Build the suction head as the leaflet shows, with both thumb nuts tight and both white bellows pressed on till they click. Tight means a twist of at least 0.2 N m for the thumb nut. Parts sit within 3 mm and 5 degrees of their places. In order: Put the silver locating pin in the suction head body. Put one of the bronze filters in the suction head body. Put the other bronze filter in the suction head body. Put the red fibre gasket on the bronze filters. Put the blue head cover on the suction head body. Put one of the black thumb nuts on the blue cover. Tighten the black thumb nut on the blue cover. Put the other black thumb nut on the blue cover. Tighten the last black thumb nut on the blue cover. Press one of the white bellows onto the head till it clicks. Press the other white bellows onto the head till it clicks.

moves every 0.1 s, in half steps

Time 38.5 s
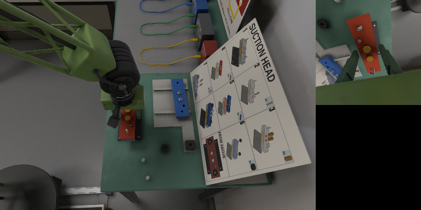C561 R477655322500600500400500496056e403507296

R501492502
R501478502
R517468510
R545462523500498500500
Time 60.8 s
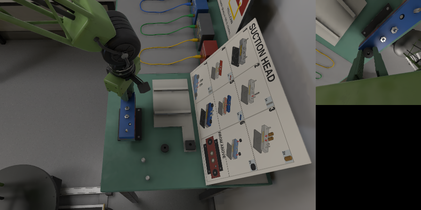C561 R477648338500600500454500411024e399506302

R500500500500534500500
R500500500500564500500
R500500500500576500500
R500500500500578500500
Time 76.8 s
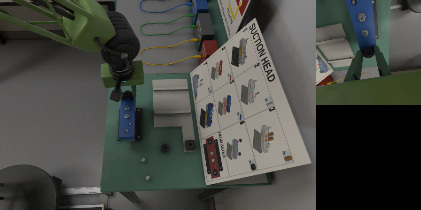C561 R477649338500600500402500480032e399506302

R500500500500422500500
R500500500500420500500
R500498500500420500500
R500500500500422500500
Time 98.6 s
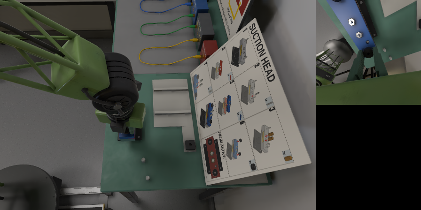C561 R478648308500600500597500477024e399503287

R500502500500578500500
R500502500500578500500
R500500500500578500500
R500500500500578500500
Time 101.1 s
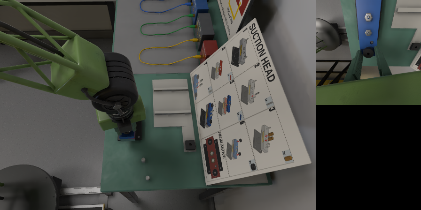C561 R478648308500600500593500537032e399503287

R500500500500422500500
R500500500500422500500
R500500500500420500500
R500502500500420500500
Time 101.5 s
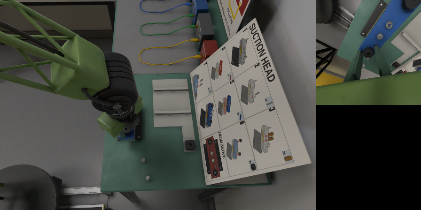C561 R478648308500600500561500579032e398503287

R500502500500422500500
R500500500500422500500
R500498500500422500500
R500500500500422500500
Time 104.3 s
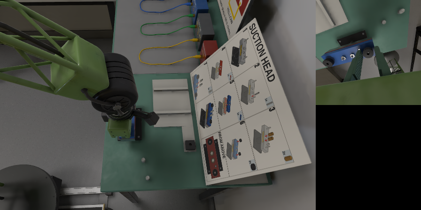C561 R478648307500600500499500400032e399503287

hold
hold
hold
hold
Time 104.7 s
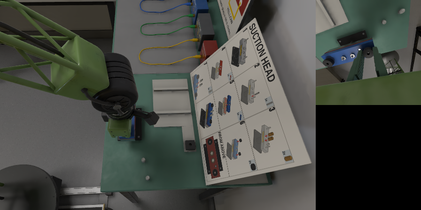C561 R478648308500600500499500400024e399503287

hold
R500500500500518500500
R500500500500552500500
R500500500500574500500
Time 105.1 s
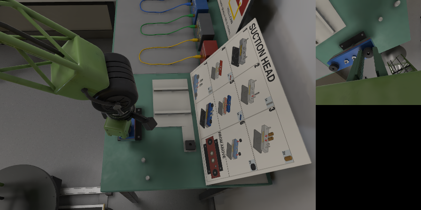C561 R478648308500600500473500404024e399503287

R500500500500578500500
R500500500500578500500
R499500498500578500500
R499500498500580500500
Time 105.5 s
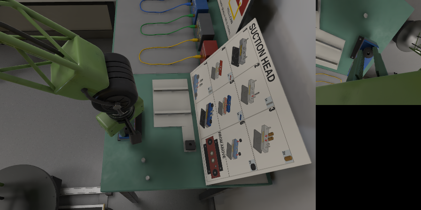C561 R478648308500600500428500430024e399503287

R500500500500580500500
R500500500500578500500
R499500498500578500500
R499500498500580500500
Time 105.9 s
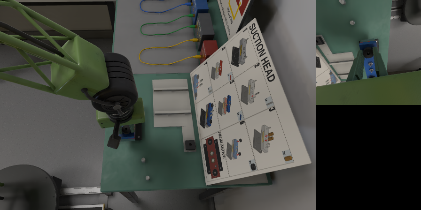C561 R478648308500600500400500492024e399503287

R499500498500580500500
R499500498500578500500
R499500498500578500500
R499500498500580500500
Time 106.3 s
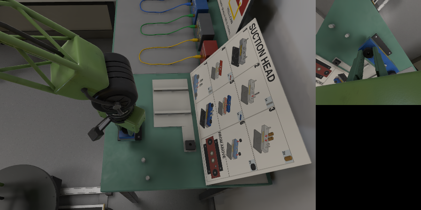C561 R478648308500600500410500544024e399503287

R499500498500580500500
R499500498500578500500
R499500498501578502500
R499500498501580502500
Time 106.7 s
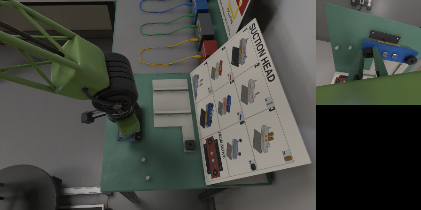C561 R478648308500600500458500591024e399503287

R499500498500580500500
R499500498500578500500
R499500498500578500500
R499500498500580500500
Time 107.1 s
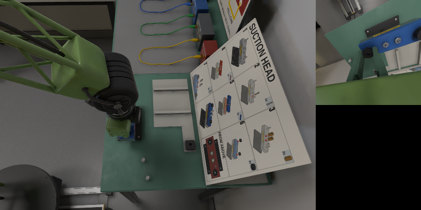C561 R478648308500600499510501599024e399503287

R500500500502580499500
R500500500502578499500
R500500500500578500500
R500500500502580499500
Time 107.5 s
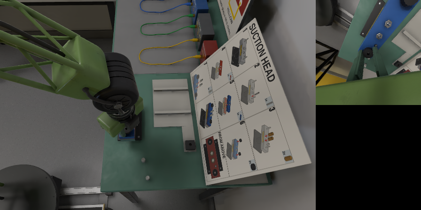C561 R478648307500600499571501570024e399503287

R500500500502580499500
R500500500500578500500
R500500500500578500500
R500500500500578500500
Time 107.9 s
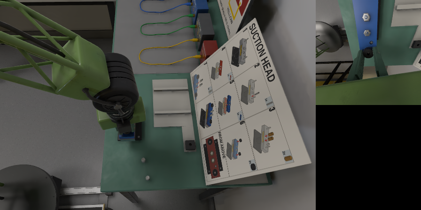C561 R478648307500600500599500517024e399503287

R500500500500580500500
R500500500500580500500
R500500500500578500500
R500500500500578500500
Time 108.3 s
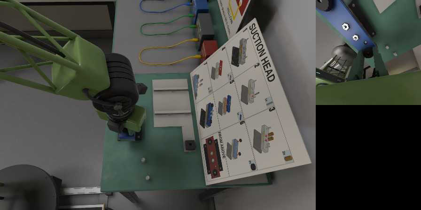C561 R478648308500600500591500458024e399503287

R500500500499580498500
R500500500499580498500
R500500500500578500500
R500500500500560500500
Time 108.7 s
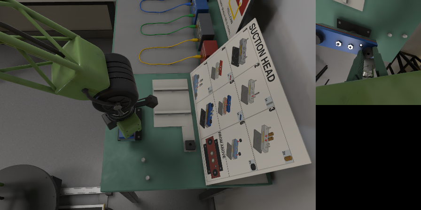C561 R478648308500600500551500414024e399503287

R500500500500528500500
hold
hold
R500500500500500500510
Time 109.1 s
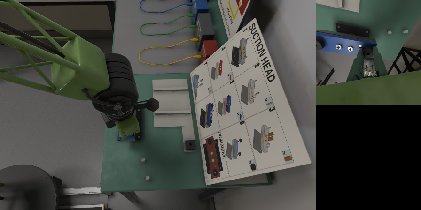C561 R478648308500600500545500411024e399503287

R500500500500500500508
hold
hold
R500500500500494500500
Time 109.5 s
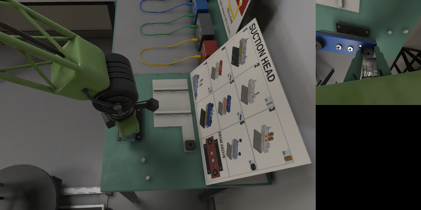C561 R478648308500600500545500411032e399503287

R500500500500466500500
R500500500500438500500
R500500500500424500500
R500500500500420500500
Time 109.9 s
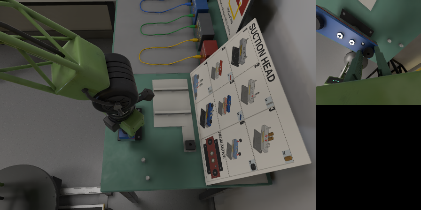C561 R478648308500600500582500442032e399503287

R500500500500420500500
R500500500500422500500
R500500500500422500500
R500500500500422500500
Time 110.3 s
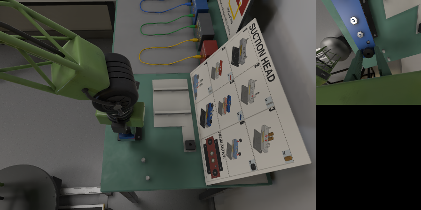C561 R478648308500600500600500499032e399503287

R500500500500420500500
R500500500500420500500
R500500500500422500500
R500500500500422500500
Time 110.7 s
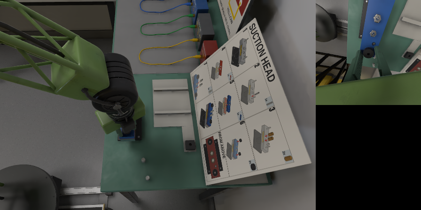C561 R478648308500600500582500557032e399503287

R500500500500422500500
R500500500500420500500
R500500500500420500500
R500500500500422500500
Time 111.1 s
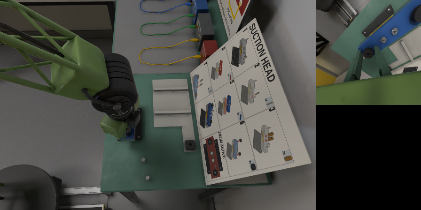C561 R478648308500600500535500594032e399503287

R500500500500422500500
R500500500500422500500
R500500500500422500500
R500500500500420500500
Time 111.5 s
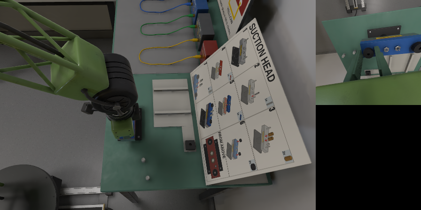C561 R478648308500600500475500597032e399503287

R500500500500420500500
R502500499500422500500
R502500499500422500500
R500500500500420500500
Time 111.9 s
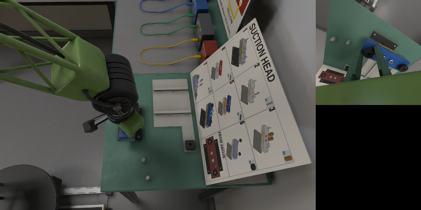C561 R478648307500600500424500565032e399503287

R498498501500420500500
R500500500500422500500
R500500500499422498500
R500500500499422498500
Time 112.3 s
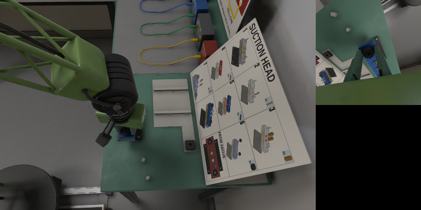C561 R478648307500600500400500510032e399503287

R500498500500420500500
R500500500498420501500
R500502500500422500500
R500500500500422500500
